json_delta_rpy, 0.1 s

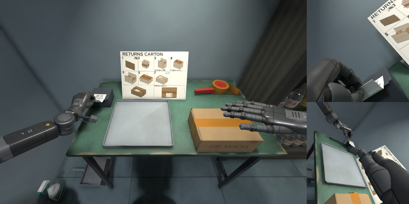R 343 -272 1012, 17 30 -94, 44 83 34, 29, tips 55 104 75, 27 143 97, 4 154 102, -18 145 98, -40 123 85. L 606 367 867, 67 3 -74, -74 -3 -67, 0, tips 15 -48 121, 20 -57 125, 4 -58 124, -12 -55 120, -27 -57 109. Base. Head 3 41. Camera 102 5 1365, 72 4 -69, 6 -100 0

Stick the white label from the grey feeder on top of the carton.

{"right": {"position": {"x": 0.5, "y": 0.1, "z": -0.1}}, "left": {"position": {"x": -5.5, "y": -0.5, "z": 11.2}, "rotation": {"roll": 0.2, "pitch": -1.2, "yaw": 0.0}, "index": {"index_x": 0.1, "index_y": 1.9, "index_z": -0.8}, "middle": {"middle_x": 0.0, "middle_y": 0.9, "middle_z": -0.5}, "little": {"little_x": 0.1, "little_y": 0.9, "little_z": 0.0}}}
